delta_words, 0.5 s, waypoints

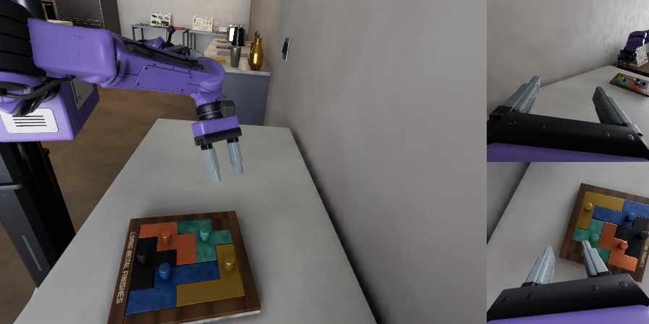R -9 318 480, 30 87 -39, -79 -1 -62, 50. L -193 194 1112, 81 7 -59, -59 15 -79, 94. Base. Camera 482, 5 51 86, 100 -9 0

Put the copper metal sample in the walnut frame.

R right 45 away 32 ccw 17 L right 0 B500500500
